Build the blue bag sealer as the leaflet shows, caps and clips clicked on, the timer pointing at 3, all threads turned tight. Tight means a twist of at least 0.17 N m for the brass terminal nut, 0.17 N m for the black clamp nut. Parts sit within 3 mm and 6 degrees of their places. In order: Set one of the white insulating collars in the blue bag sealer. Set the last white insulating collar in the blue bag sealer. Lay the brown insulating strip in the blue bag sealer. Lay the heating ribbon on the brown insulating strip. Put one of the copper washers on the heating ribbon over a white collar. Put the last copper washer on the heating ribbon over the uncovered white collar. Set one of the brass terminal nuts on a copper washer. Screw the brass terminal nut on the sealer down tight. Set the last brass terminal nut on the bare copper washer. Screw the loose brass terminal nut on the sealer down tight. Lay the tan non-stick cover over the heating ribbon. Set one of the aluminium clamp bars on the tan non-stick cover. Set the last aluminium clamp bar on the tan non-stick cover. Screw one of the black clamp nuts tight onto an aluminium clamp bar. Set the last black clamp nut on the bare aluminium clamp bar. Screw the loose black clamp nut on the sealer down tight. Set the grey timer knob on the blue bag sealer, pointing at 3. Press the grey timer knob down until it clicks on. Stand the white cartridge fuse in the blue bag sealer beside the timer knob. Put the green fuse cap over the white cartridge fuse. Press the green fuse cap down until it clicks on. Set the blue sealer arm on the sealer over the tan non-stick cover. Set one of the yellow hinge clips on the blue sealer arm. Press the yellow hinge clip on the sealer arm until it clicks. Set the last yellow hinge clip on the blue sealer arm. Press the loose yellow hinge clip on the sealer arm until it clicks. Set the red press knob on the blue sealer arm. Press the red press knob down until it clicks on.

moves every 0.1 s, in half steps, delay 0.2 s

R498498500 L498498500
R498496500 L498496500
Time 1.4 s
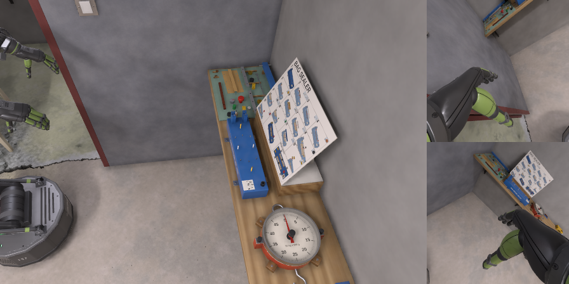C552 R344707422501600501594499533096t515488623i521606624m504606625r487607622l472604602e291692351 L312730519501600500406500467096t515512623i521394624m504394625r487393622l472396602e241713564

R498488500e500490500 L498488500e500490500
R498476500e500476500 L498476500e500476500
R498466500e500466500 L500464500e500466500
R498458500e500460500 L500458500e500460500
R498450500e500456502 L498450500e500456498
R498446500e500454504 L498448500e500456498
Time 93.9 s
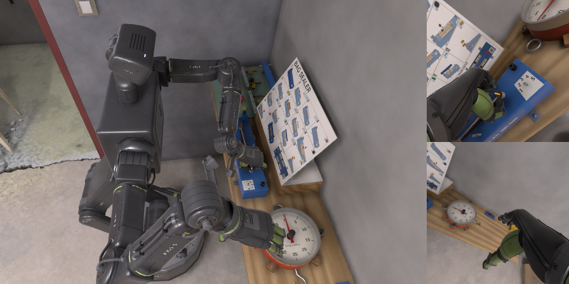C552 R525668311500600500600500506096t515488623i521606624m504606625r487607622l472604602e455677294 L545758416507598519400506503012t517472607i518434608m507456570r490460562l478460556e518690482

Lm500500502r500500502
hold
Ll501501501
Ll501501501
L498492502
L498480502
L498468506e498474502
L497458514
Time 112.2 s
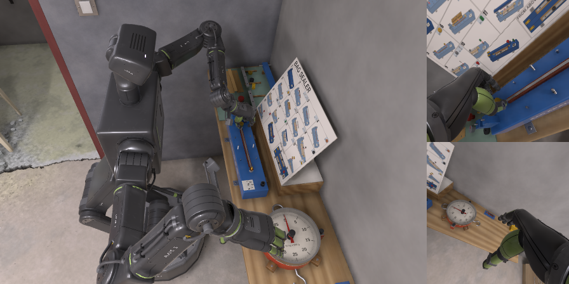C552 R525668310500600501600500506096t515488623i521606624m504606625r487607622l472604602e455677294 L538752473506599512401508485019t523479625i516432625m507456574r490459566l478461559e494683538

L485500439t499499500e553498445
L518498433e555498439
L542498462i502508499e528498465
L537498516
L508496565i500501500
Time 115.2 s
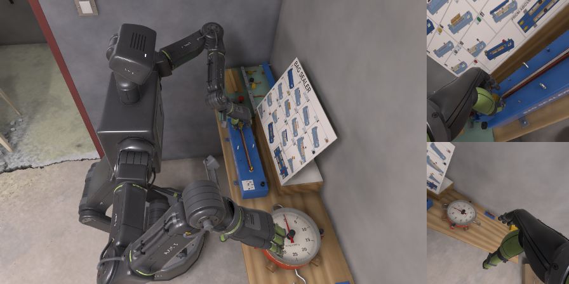C552 R526668311500600500600500506096t515488623i521606624m504606625r487607622l472604602e455677295 L538753466506599513401508485015t514474624i515431625m507456574r490459566l478461559e501683530

hold
hold
L498498500
hold
L498498502
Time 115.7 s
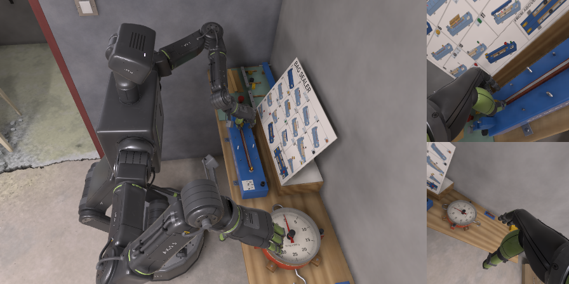C552 R525667311500600500600500506096t515488623i521606624m504606625r487607622l472604602e455677294 L540753467506599512401508485014t515474625i515433625m507456574r490459566l478461559e501683530

L498498502
hold
hold
hold
L492498540
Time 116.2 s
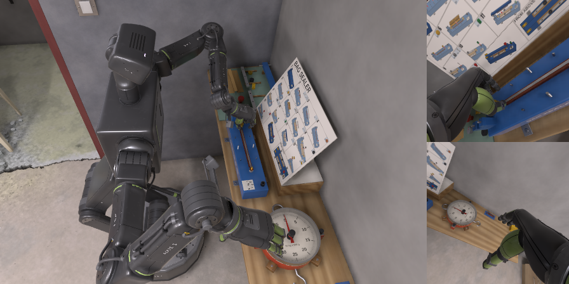C552 R525668311500600500600500506096t515488623i521606624m504606625r487607622l472604602e455677294 L540753467506599512401508485014t515474625i515433625m507456574r490459566l478461559e501683530

L486498571
L487498559
hold
L503500510t493492498
Lt498497499
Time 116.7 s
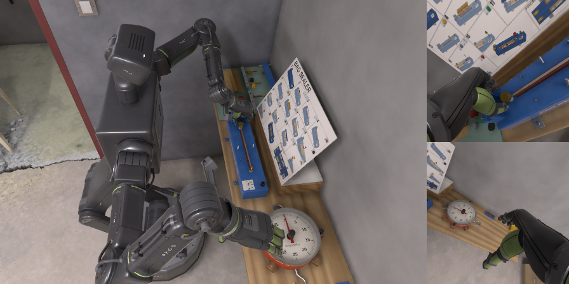C552 R524667311501600500600499506096t515488623i521606624m504606625r487607622l472604602e455677294 L538753476506599512401508485018t517478625i515433625m507456574r490459566l478461559e493684538

Lt500499500
Lt501501500
L482498499t502501500
L458498496e500496498
L459498474
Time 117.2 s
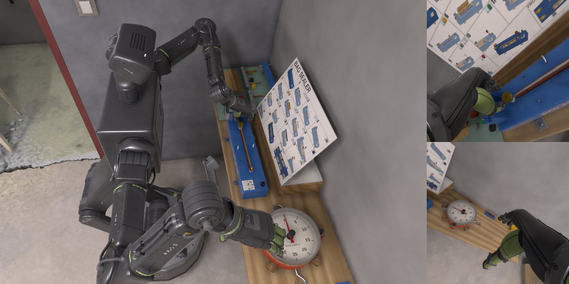C552 R525668311500600500600500506096t515488623i521606624m504606625r487607622l472604602e455677294 L537753476506599512401508485014t514474624i515433625m507456574r490459566l478461559e493684539

L485498439
L517500437i501502500
L540500466500502502500i502509499
L539498518i501503499e489494511
L510498565i500501500e455494550
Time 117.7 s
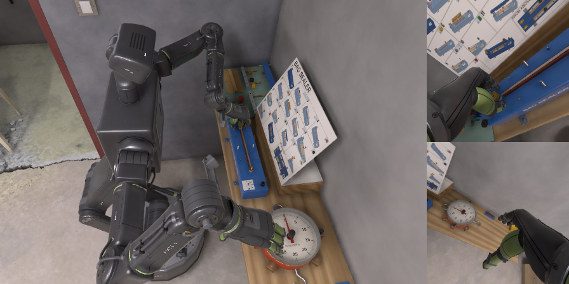C552 R525668311500600500600500506096t515488623i521606624m504606625r487607622l472604602e455677295 L536753466506599512401508485015t515474624i515431626m507456574r490459566l478461559e500684530

L478498569
L452500539t493498500
L459500490t492494500
L487500439t498498500
L520500433t500499500e556496437
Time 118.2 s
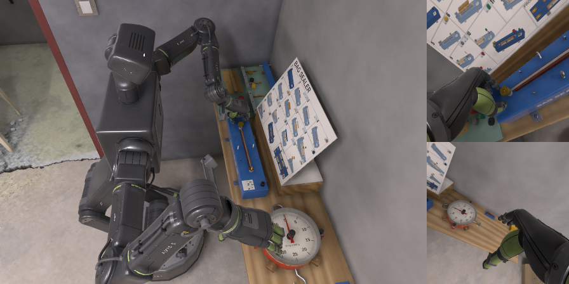C552 R525667312501600500600499506096t515488623i521606624m504606625r487607622l472604602e455677294 L533753476506599512401508485015t515475624i515433626m507456574r490459566l478461559e493684539

L540498462t501500500e528492465
L537496516e492496508
L511496563e457500548
L478498569e449502553
L452502539e470502528
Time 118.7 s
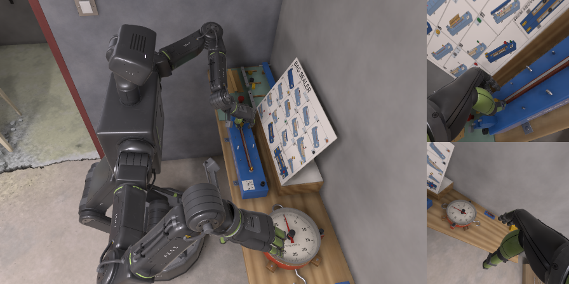C552 R525668310500600501600500506096t515488623i521606624m504606625r487607622l472604602e455677294 L540753469506599513401508486014t516474625i515432626m507456574r490459566l478461559e500683531

L459502490t492495499e511502489
L487498439t498498500
L520498433
L540500462t501500500
L537498516
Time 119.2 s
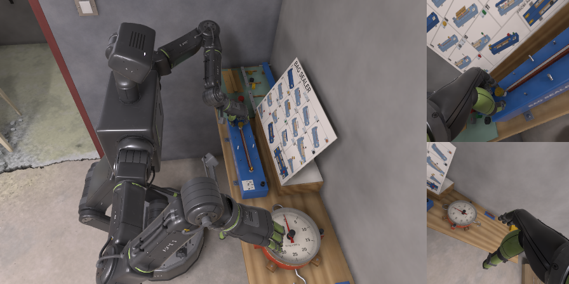C552 R525667312500600500600500506096t515488623i521606624m504606625r487607622l472604602e455677295 L534753469506599512401508485017t514474625i514427626m507456574r490459566l478461559e498684534

L508498565
L478498569e449496553
L452500539
L460500490t491495499
L487500439t498498500
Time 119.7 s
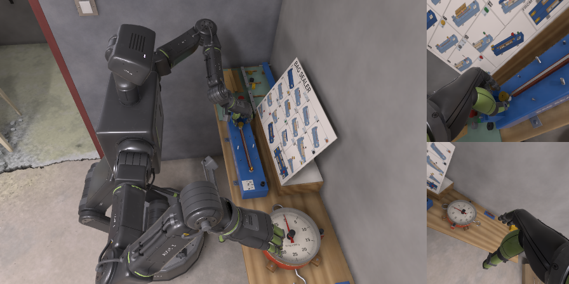C552 R525667311501600500600499506096t515488623i521606624m504606625r487607622l472604602e455677294 L536753475506599512401508485017t518477625i515432626m507456574r490459566l478461559e494684537

L518500433
L540498462t501500500e528494465
L537496516e492492508
L510498565e455496552
L478498569
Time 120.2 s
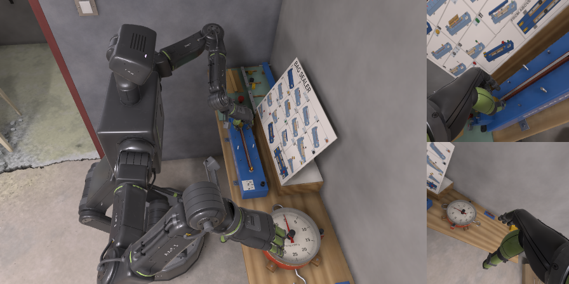C552 R526668310500600501600500506096t515488623i521606624m504606625r487607622l472604602e455677295 L539753466506599513401508486014t515474625i515432626m507456574r490459566l478461559e501684530

L452500539
L459502490t491494499
L487500439t498498500
L520498433e556498435
L540500462t501500500e530494462
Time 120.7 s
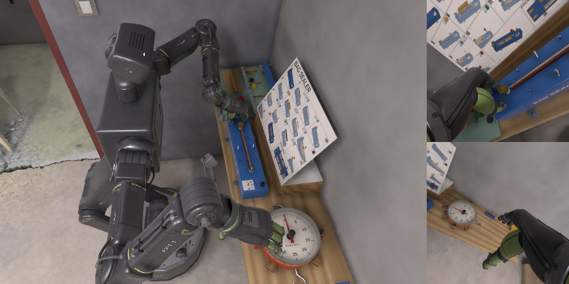C552 R525667312501600500600499506096t515488623i521606624m504606625r487607622l472604602e455676294 L533753473506599512402508485016t514474624i514428626m507456574r490459566l478461559e494684537

L537498516
L508498565
L478498569
L452500539
L460500492t489496499
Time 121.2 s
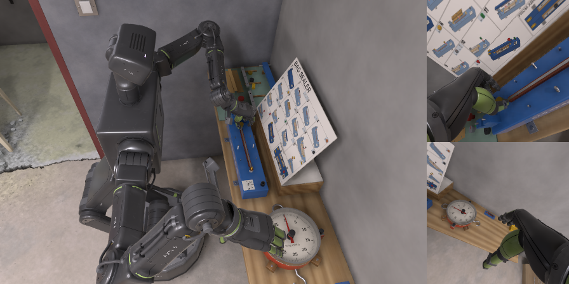C552 R525668310501600500600499506096t515488623i521606624m504606625r487607622l472604602e455676294 L537753474506599512401507486018t524478625i515432626m507456574r490459566l478461559e494684537

L485500441t498499500e553494441
L518498433e556492435
L540498460t501500500i502509499
L537496514
L511496563i500501500
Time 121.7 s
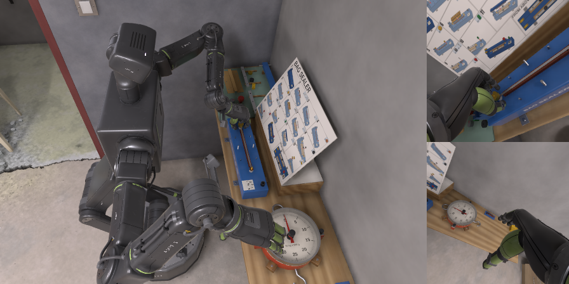C552 R526668311500600500600500506096t515488623i521606624m504606625r487607622l472604602e455677295 L538754466506599513401508485014t515474625i515432626m507456574r490459566l478461559e501684530

L492498572
L491500546t493499500i500499500
Lt485499500
L501502516t482495500
Lt480494499
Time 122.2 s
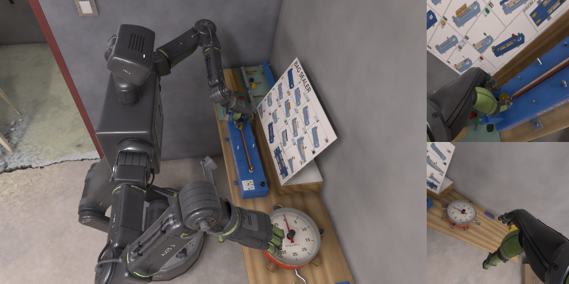C552 R524668311501600500600499506096t515488623i521606624m504606625r487607622l472604602e455676294 L538753474506599511401508486019t531479625i515433626m507456574r490459566l478461559e494685538

L487504519t478492499
L463504524504498500500t476491498e489496509
L462502496t486491497
L483504453t495499499m500500501
L513502443t497503501
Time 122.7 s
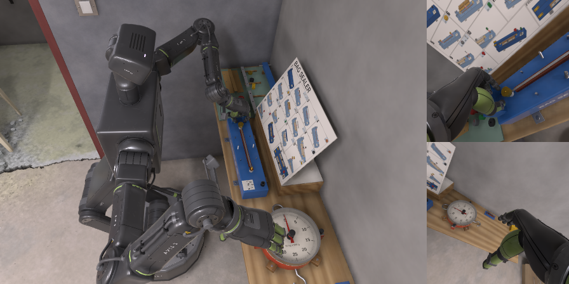C552 R525667312500600500600500506096t515488623i521606624m504606625r487607622l472604602e455676295 L534753477506599512401508485010t514470624i516432626m506456574r490459566l478461559e492685540

L542498466t505504501
L539498516t506503501i500504499e491494510
L513498563t506500500i500501499e455490548
L491498562500492500500t502494500e464496536
L483502521504478502500t493490499
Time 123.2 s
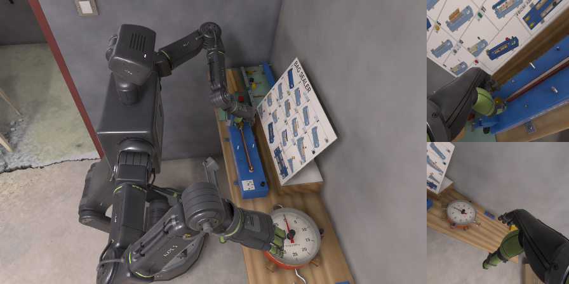C552 R525668310500600501600500506096t515488623i521606624m504606625r487607622l472604602e455677295 L540754471505599513401507485021t518481625i515433625m506456575r490459566l478461559e499685533

L485502489506470504500t492488499
L495500484506466506500t497494499
L501498490506464506500
L500496496506464506500
L500496500504464506500t503497499
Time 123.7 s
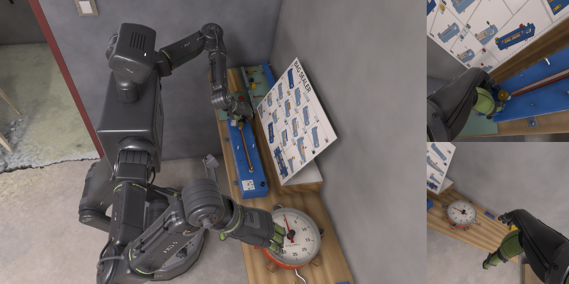C552 R525668311500600500600500506096t515488623i521606624m504606625r487607622l472604602e455677295 L537754474497599516407504462014t512473624i516433625m506456575r490459566l478461559e501685530

L500498502504466506500t504498499e522492465
L502498504502474506500
L500498504502486504500t505497500i499500501m500501499
L498498504500494500500t506496500
Lt507495499
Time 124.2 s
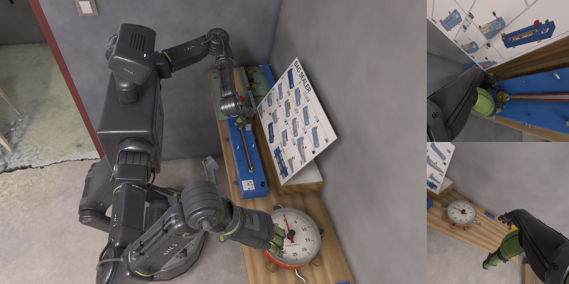C552 R525668311500600500600500506096t515488623i521606624m504606625r487607622l472604602e455677294 L537754473486597518421500438016t511475624i515432625m506456575r490459566l478461559e507684521

Lt507495499
Lt507495499
L496500500t507494499
L496500498t507494499e502492494
L498500496m500499500e505486488
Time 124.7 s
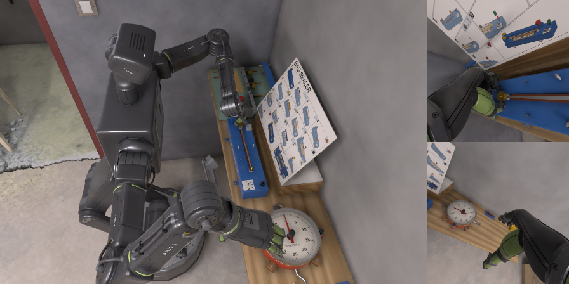C552 R525668311501600500600499506096t515488623i521606624m504606625r487607622l472604602e455677294 L536754473486597518422501438015t515475624i515432626m506457574r490459566l478461559e507684521

L498498496e502486494
Lt501496500
L498498502498500500500t499497500
hold
Lt498499500
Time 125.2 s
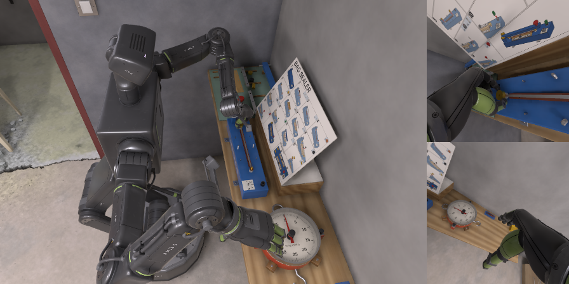C552 R525668311500600500600500506096t515488623i521606624m504606625r487607622l472604602e455677295 L536754472486598517422500437012t519472624i515432626m506456574r490459566l478461559e508682519

Lt497499500
Lt497499500
Lt497499500
L498500504t497499500
hold
Lt498499499
Lt498499499
Lt499498500i501507500
Lt500499500
Lt501500500i500507500
Lt500498499i500503499
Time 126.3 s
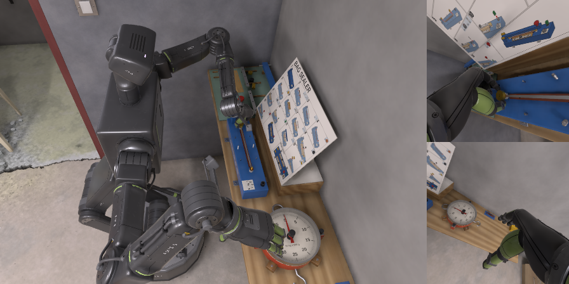C552 R525668311500600500600500506096t515488623i521606624m504606625r487607622l472604602e455677295 L536754473486598517422500437012t515473625i515435626m506456574r490459566l478461559e507682520

Lt501484496i502516495m500500499r500500499l501499499
Lt502469489i505528487m500500497r500500497l501499497
Lt504460482i507537480
Li507536480m500500497r500500497l501500497
Li507537479m500500497r500500497l501500498
Lm500500497l500500498
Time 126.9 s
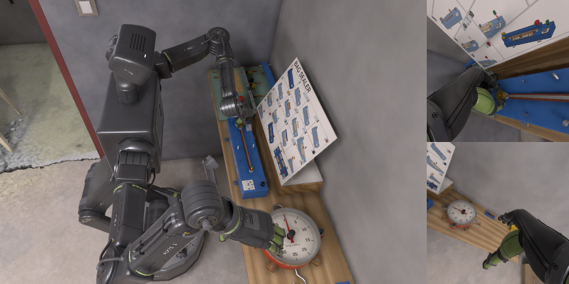C552 R525668311500600500600500506096t515488623i521606624m504606625r487607622l472604602e455677295 L536754473486598517422500437008t516471624i516439626m506456571r490459563l479460556e507682520

Lm500500497r500500497l500500498
L498498502500504500500
L498498502500516500500m500500497r500499497l500499498
L498498502500530500500
L498498502500538498500
L498498502500540498500m500500497r500499498l500499498
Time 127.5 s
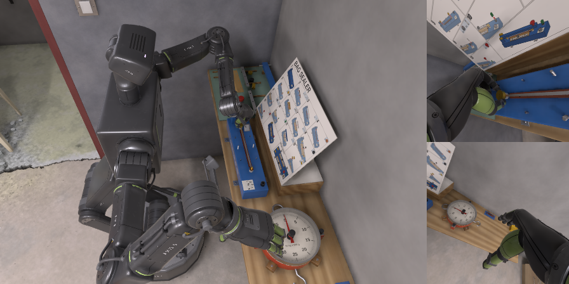C552 R525668311500600500600500506096t515488623i521606624m504606625r487607622l472604602e455677295 L536754473488598518417500444008t516471624i515439625m506456567r490459559l478460553e507682520

L498498502500540500500
L498498502500540500500e478488529
L498498502500538500500t499463483m500499499r500499499
L498498502500538500500
L498498502498540500500t496463483
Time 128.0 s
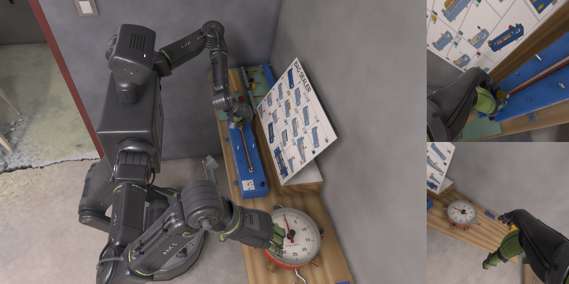C552 R525668311500600500600500506096t515488623i521606624m504606625r487607622l472604602e455677295 L536754473495598522403501477008t521470624i515439626m506455563r490458556l478459551e502680527

L496498504498540498500
L498498502500540498500
L496498496500540500500e473494527
L492498492498540502500t508473487i507535479
L484496491498538502500t508486493i506530482
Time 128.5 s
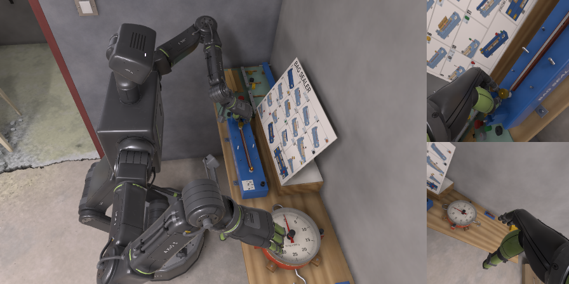C552 R526668312500600500600500506096t515488623i521606624m504606625r487607622l472604602e455677295 L538754475505597522401502517000t510448616i517448623m506455563r490457556l478459551e493680538

L480496491498524502500
Lt509487493i506529482
Lt509486493i506531481
L483498489498502502500
Li507532480
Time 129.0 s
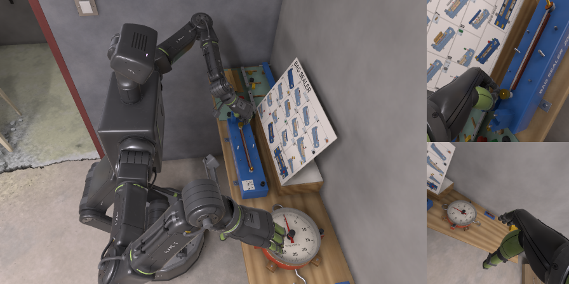C552 R525667312500600500600500506096t515488623i521606624m504606625r487607622l472604602e455677294 L538754475509597521406502534000t509446615i517449624m506454563r490457556l478459551e488680542

Lt510485492i507533480
L496496500500500500500t510489495i506529484m500500498r499499498l500499499
Lt508496498i505521490m500499498l500499498
Lt507503501i503511496m500499497r500499498
Lt506510503i502502500r500499498l500499498
Lt505514504i500498501m500501500r500499500l500500501
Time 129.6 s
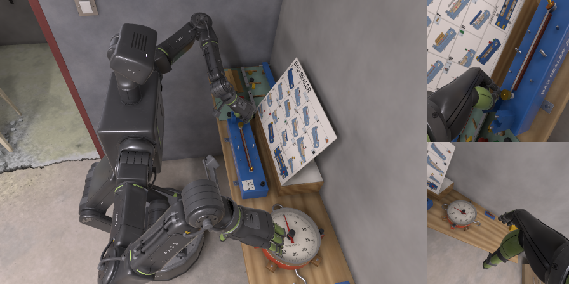C552 R525668311500600500600500506096t515488623i521606624m504606625r487607622l472604602e455677294 L539754475511597522406503534000t508447617i517452624m506454562r490457555l478458550e488680542

Lt502512504i497499501m500502503r500501501
Lt502511503i499498501m500502504
Lt502511502i500492501m500502507r500502505l501502503
Lt502515502i499485500m500500508r500502509l502503509
Lt503513502i498483500m500501510r500502507
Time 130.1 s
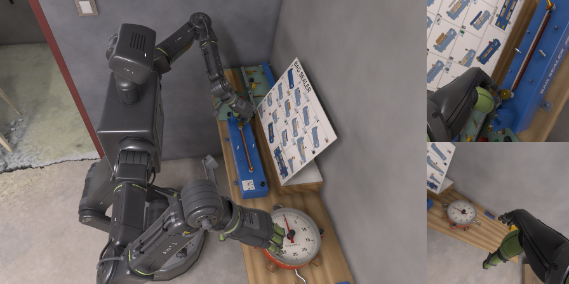C552 R525668311500600500600500506096t515488623i521606624m504606625r487607622l472604602e455677294 L538753475511597522406503534000t512461621i519447626m506455563r490457555l477458550e488680542

Lt503511502i497488498m500500506
Lt503510502m500501504r500500502l500500502
Lt503507502i498500499m500500501r500500502l500500501
Lr500500502
L498500504500494500500r500500502
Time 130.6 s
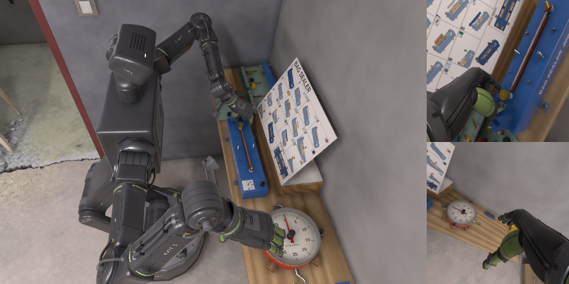C552 R525668311500600500600500506096t515488623i521606624m504606625r487607622l472604602e455677294 L538753474510597521406502534017t516476624i516430626m506456574r490459563l479461559e488680542

L498500502500488500500t499502501
L496500500500482500500t498501501
L496498498500476500500t497498500
L496498496500470500500t498496499
L496498496500466500500
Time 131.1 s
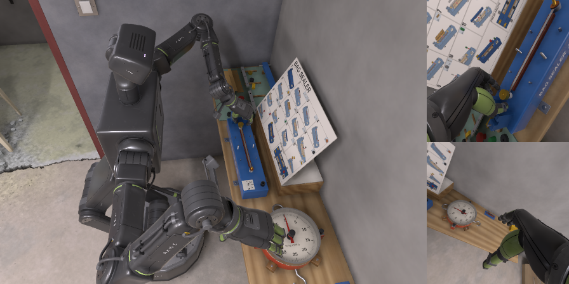C552 R525668311500600500600500506096t515488623i521606624m504606625r487607622l472604602e455677295 L538754474508597522404502526022t517480625i515430626m506457574r490459566l479461559e490680540

L494498498500464500500e532496466
L494498498500464502500
L496498498500464502500
L496498498500464500500
L496498496500464500500
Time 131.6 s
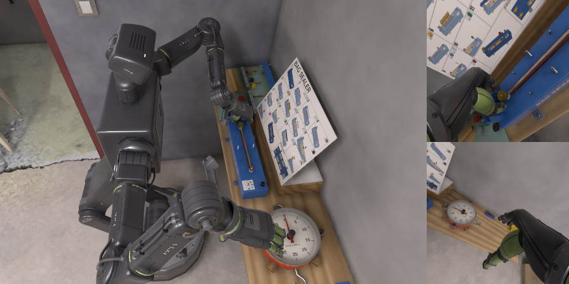C552 R525668311500600500600500506096t515488623i521606624m504606625r487607622l472604602e455677294 L537754473500597523400501495018t515476625i515430626m506457574r490459566l479461559e498680532

L496500498500464502500e524502467
L494498498500464502500
L494498498500464500500
L496498498500468500500
L496498500498472500500
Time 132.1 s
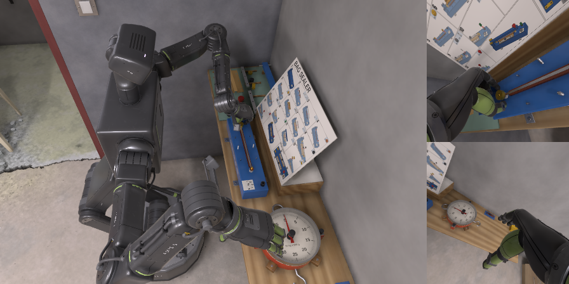C552 R525668311500600500600500506096t515488623i521606624m504606625r487607622l472604602e455677294 L536754472490597521409499458018t515476624i515430626m506457574r490459566l479461559e506682522

L496500500498476500500e509494484
L496500500500480500500
L496498500500488500500
hold
Li500503499
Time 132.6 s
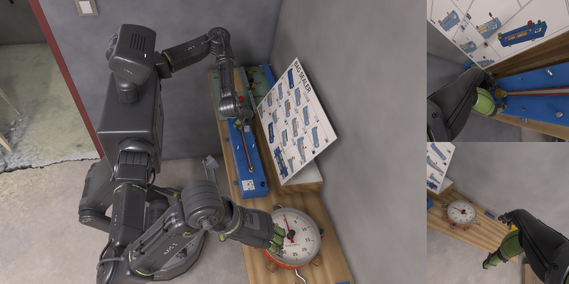C552 R525668311500600500600500506096t515488623i521606624m504606625r487607622l472604602e455677295 L535754471486597517421499439018t515476624i515429626m506457574r490459566l479461559e508682518

hold
L498498502
L500498504
L502496506i500503500
L502496506i500503500e498490502
L504496506
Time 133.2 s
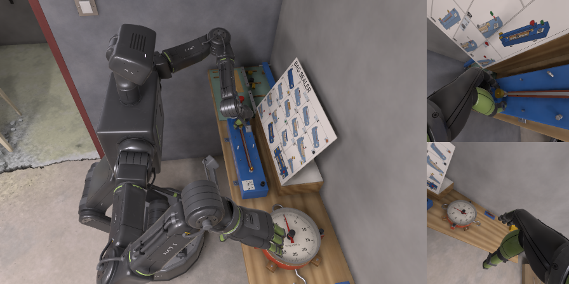C552 R525668311500600500600500506096t515488623i521606624m504606625r487607622l472604602e455677295 L535754471485597517422499438018t515476624i515430625m506456574r490459566l479461559e508682518

L502498506i499500500
Li500499500
L500498502500502500500
hold
hold
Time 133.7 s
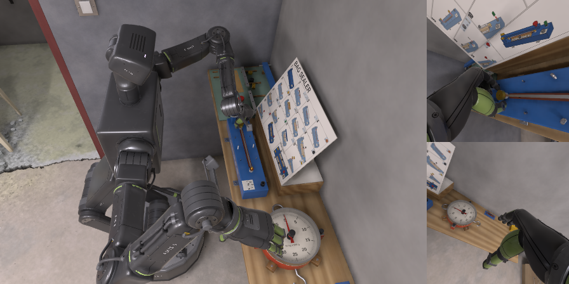C552 R525668311500600500600500506096t515488623i521606624m504606625r487607622l472604602e455677295 L536754472485597517422499438017t515476624i515431625m506456574r490459566l479461559e507681519

hold
hold
L496498502
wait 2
Lt500497500i500502500
Lt500495500i500505500
Lt500495500
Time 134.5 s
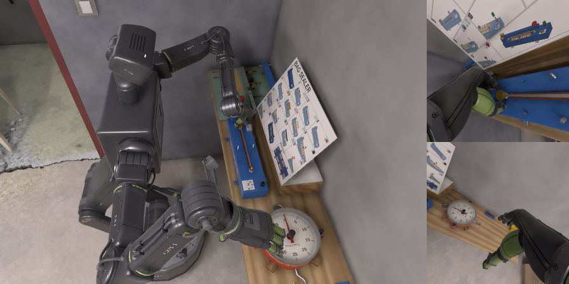C552 R525668311500600500600500506096t515488623i521606624m504606625r487607622l472604602e455677295 L536754472485597517421499438017t515476624i515431625m506456574r490459566l479461559e507681519

Lt500495500i500505500
Lt500495500i500501500
Lt500498499i500503499
Lt502483494i503518494m500500498r500500498l500500499
Lt503470487i505531486m500500497r500500497l500500497
Lt504464483i507536482m500500497l501500497
Lm500500497r500500497
Lt504464483m500500497r500500497l501499498
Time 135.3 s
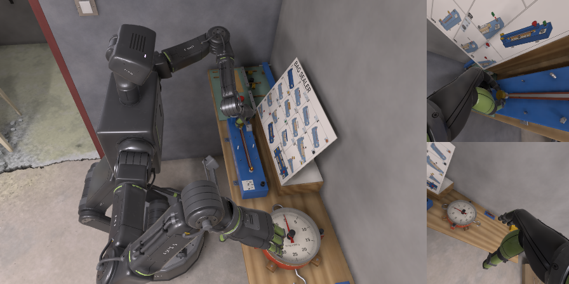C552 R525668311500600500600500506096t515488623i521606624m504606625r487607622l472604602e455677295 L536754472485597517421499438007t515469624i516437625m507456573r490459564l479461558e507681519

Lm500500497l500500498
Li507535482m500500497r500500497l500500498
Lt506464483m500500497l500500498
L496498502500512500500
L496498502500526500500m500500497r500499498l500499498
L496498502500536498500
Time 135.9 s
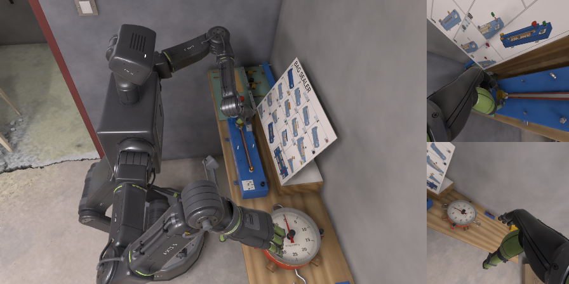C552 R525668311500600500600500506096t515488623i521606624m504606625r487607622l472604602e455677295 L536754472485597517421499438007t514469624i515437625m507456567r490460559l479460554e508681519

L496498502500538498500
L496498502500538500500t502465483m500499498r500499498l500499499
L498498502498540500500
L498500502498540500500e476492531
L498500502500538500500t497467484i508536481r499499499
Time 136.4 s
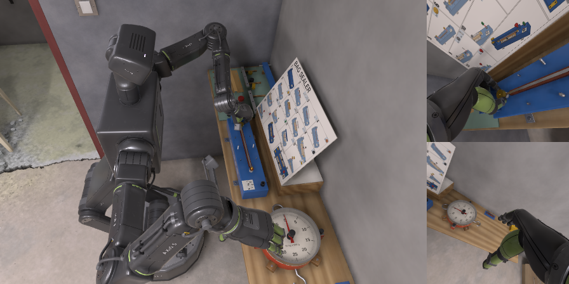C552 R525668311501600500600499506096t515488623i521606624m504606625r487607622l472604602e455677295 L536754472492597521406499465006t520468624i515437625m507456564r490459557l478459552e504680525

L498500502500538500500
L498500502498540500500t493468485
L500500502498540500500
L498500502498540500500
L498500502498528498500t491468485i507537481e477496523
